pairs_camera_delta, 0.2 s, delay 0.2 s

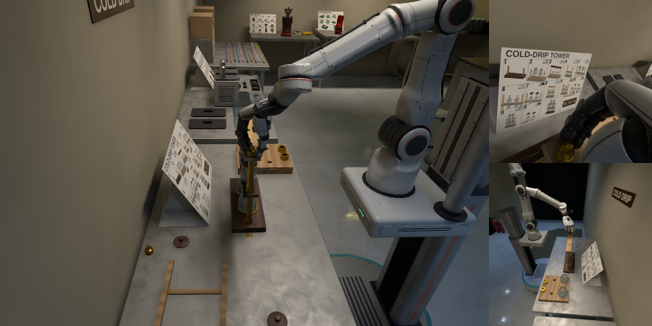R 28 -47 1004, -1 85 53, -63 -42 66, 37, tips 21 38 177, 34 95 178, 9 96 178, -14 57 94, -30 56 85. Base. Camera 840, 3 -85 -53

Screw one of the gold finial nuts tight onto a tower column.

position x=+1 y=-1 z=+0 rotation rx=+0.5 ry=-23.8 rz=-13.8 grip=-1 thumb thumb_x=+0 thumb_y=+0 thumb_z=+0 ring ring_x=+0 ring_y=+0 ring_z=+0 little little_x=+0 little_y=+0 little_z=+0
